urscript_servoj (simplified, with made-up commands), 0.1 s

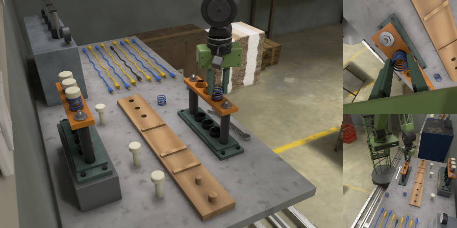R joints -8 29 128 0 23 72, 649 82 162, 0 0 -100, 90 44 0, 30. Torso joints 688. Base. Camera 467 867 600, 32 -78 -53, -93 -36 -4
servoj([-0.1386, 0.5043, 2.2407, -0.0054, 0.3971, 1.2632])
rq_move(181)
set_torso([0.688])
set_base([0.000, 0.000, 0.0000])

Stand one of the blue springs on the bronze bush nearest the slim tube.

servoj([-0.1392, 0.5090, 2.2420, -0.0055, 0.3910, 1.2639])
rq_move(202)
